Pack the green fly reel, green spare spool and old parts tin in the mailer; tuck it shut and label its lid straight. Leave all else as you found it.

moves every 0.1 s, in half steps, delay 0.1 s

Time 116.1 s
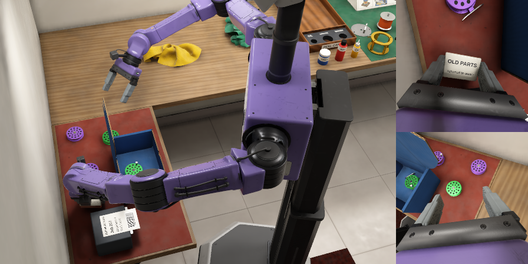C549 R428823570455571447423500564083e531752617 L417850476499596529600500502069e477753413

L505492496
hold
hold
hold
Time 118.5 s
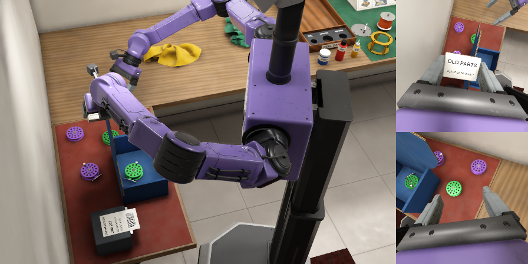C549 R428823570455571447423500564083e531752617 L432769501471585545593514535069e495706401

L602534540495496497500
L584552536494498494500
L555580532492502490500
L528602527490504489500
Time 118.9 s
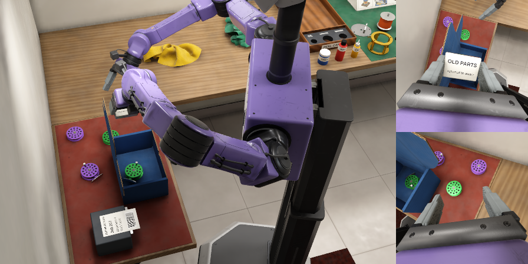C549 R429823570455571447423500564083e531752617 L450775509472587541592513537069e499699406

L507620526490504489500e437540609
L500626523490504489500e435552611
L500628523490506489500e437566609
L500628523490506489500e438580603
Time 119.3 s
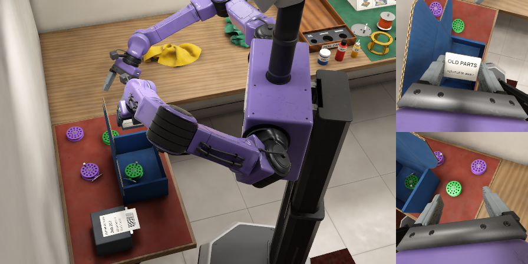C549 R428823570455572447423500564083e531752617 L451796514479591536594508533069e491704418

L500630523491506487500e445592600
L500630523491506487500e451600597
L500628523492506490500e459608592
L500622523493504493500e468608589
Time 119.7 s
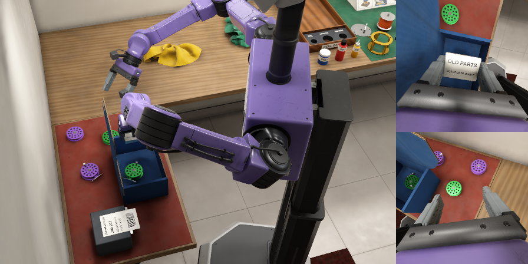C549 R428823570455572447423500564083e531752617 L451819520488594531596502529069e483716431

L502618520496502495500e479604583
L504614519497502498500e488604580
L506608518
L505598515
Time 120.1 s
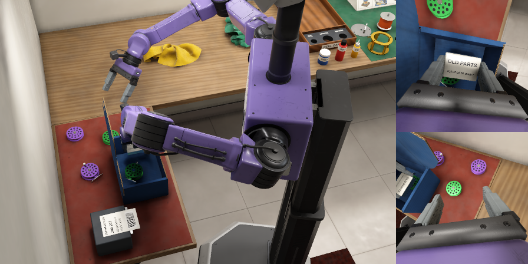C549 R428823570455571447423500564083e531752617 L451840524493596528596500527069e478732441

L503580511
L503562507
L503542502
L504526500501500503510
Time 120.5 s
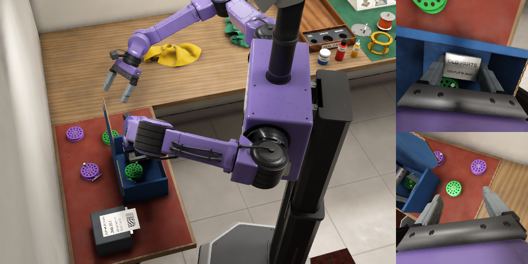C549 R428823570455571447423500564083e531752617 L452854527493596528596500527069e478744448

L502512497
hold
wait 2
L503500495
hold
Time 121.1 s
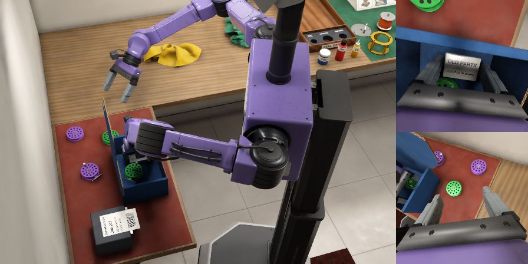C549 R428823570455571447423500564083e531752617 L452857528492596528596500527079e478747449

L502500497500500500500
hold
hold
L503500495
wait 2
R502512485 L503484492
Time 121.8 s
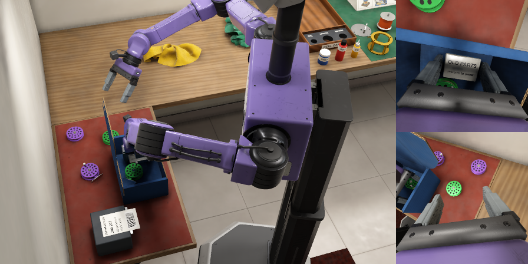C549 R428823570455571447423500564083e531752617 L451856528492596528596500527079e478747449

R502528471 L502464489
R499552450501500498500 L497430486
R497570432 L498406480e503446495
R496582420 L507390474501500498500
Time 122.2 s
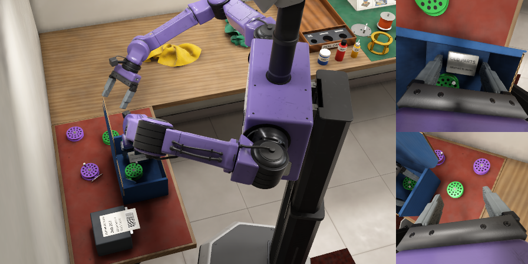C549 R428829565455572446423500564083e529754616 L451848527492596528596500527079e478743447

R496584420501500498500 L522388464500504496500
R498568435 L546398453501508491500
R499548452 L559408443504514486500
R504524472502500501500 L559420428509518482500
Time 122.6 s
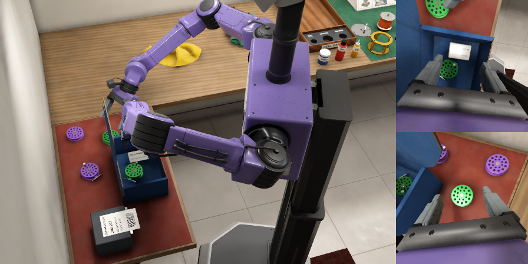C549 R426843553456572446423501564083e520760609 L455829521496596529597497524079e479727437

L549428415515522483500
R505500492 L535432402515520488500
L527436392511516493500e527488404
L527438385504510500500
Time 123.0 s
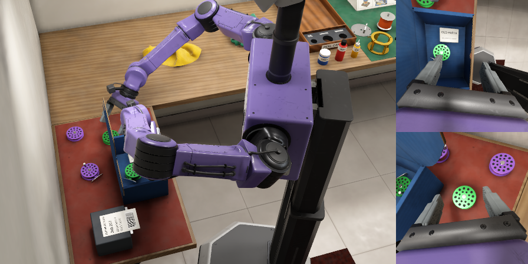C549 R426845551456572446423501564083e518761607 L463815507508593536598487512079e481723414

L529440382499506506460
L526446379494504513460
L519454382492502516460
L510468400493500515479
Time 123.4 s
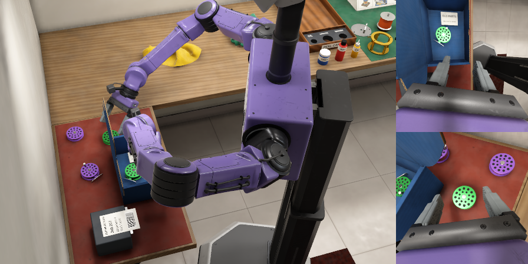C549 R426845551456572446423501564083e518761607 L467804487505593537599492508039e493717393

L504480425494498513500
L500492455
hold
hold
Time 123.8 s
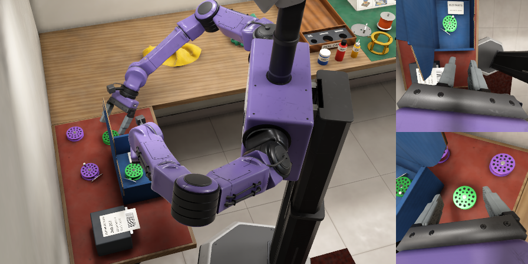C549 R426845551456572446423501564083e518761607 L468800476498594535600499509029e504716381

hold
hold
R504498493 L502502489
hold
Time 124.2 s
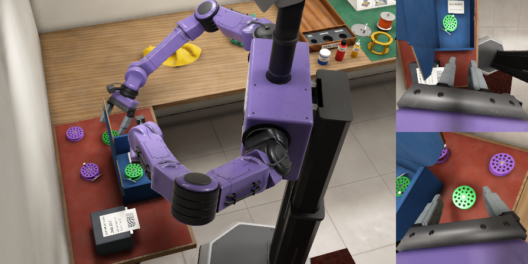C549 R426845551456572446423501564083e518761607 L468800476498594534600499509029e504716381

hold
hold
hold
hold
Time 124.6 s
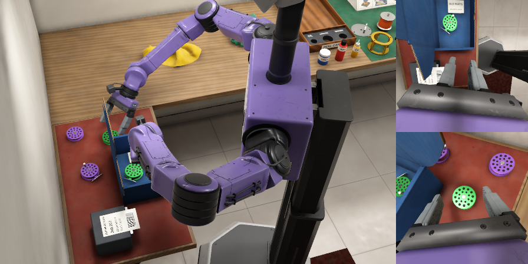C549 R426845551456572446423501564083e518761607 L468800476498594534600499509029e504716381

L502502489
L501502487
hold
L500502488
L499502490
